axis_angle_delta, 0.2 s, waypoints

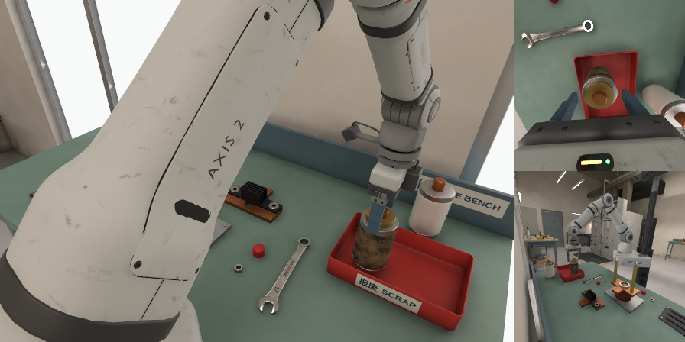R 541 277 153, 0 -1 -100, 78 63 0, 82. Base. Camera 162 -135 594, 25 79 -56, 95 -30 0

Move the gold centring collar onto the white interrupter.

position: -0.1 0.0 0.0; gripper: 4.2
base: 0.0 0.0 0.0
